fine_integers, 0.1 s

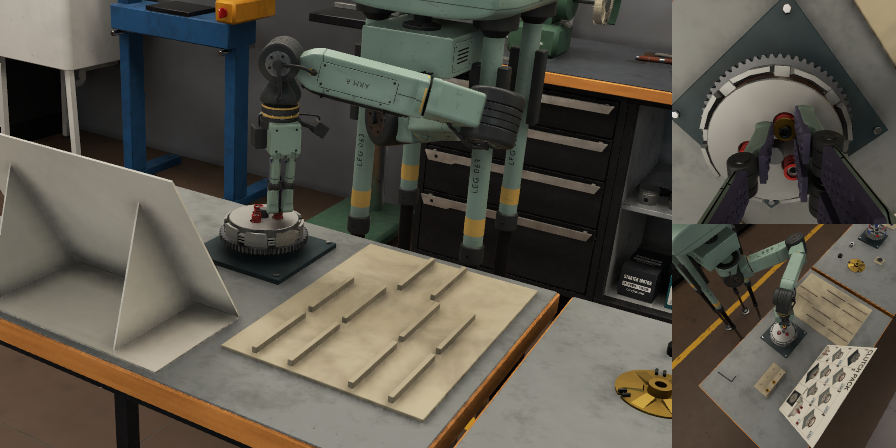R 614 -33 95, 0 0 -100, 64 76 0, 16. Base. Camera 1826 771 655, -80 -45 -38, -51 86 5
61368,-3305,9483,-10772,-29487,-6,1597,0,0,0

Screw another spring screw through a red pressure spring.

61542,-3650,9949,-10174,-29704,-10,1600,-11,2,1
